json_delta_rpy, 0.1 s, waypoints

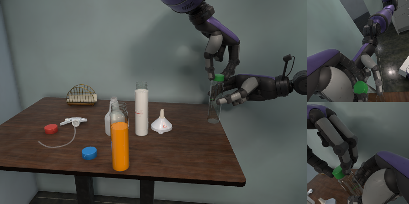R 686 -77 116, 45 79 -42, 87 -50 0, 46, tips 27 45 218, 41 117 219, 12 118 219, -18 75 98, -39 73 89. L 689 -71 221, 0 2 -100, 34 94 2, 39, tips 27 -47 217, 42 -112 219, 11 -113 219, -18 -75 98, -39 -73 89. Camera 172 771 451, 69 -63 -36, -67 -74 2

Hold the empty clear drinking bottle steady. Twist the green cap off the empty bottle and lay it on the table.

{"right": {"position": {"x": -0.3, "y": -1.0, "z": 0.3}, "rotation": {"roll": 0.0, "pitch": -0.1, "yaw": -0.2}, "grip": 0.19, "thumb": {"thumb_x": 2.8, "thumb_y": 35.0, "thumb_z": -9.4}, "index": {"index_x": -1.7, "index_y": -17.0, "index_z": -4.4}, "middle": {"middle_x": -0.9, "middle_y": -18.9, "middle_z": -7.0}, "ring": {"ring_x": 0.4, "ring_y": -0.1, "ring_z": -0.1}, "little": {"little_x": 0.8, "little_y": -0.1, "little_z": 0.2}}, "left": {"position": {"x": 1.0, "y": 1.2, "z": 1.0}, "rotation": {"roll": -1.1, "pitch": -0.1, "yaw": 14.5}, "grip": 0.15, "thumb": {"thumb_x": 2.8, "thumb_y": -35.6, "thumb_z": -10.1}, "index": {"index_x": -2.0, "index_y": 17.0, "index_z": -5.1}, "middle": {"middle_x": -0.7, "middle_y": 17.8, "middle_z": -6.7}, "ring": {"ring_x": -0.4, "ring_y": -0.6, "ring_z": -0.3}, "little": {"little_x": 1.3, "little_y": 0.6, "little_z": -0.1}}}
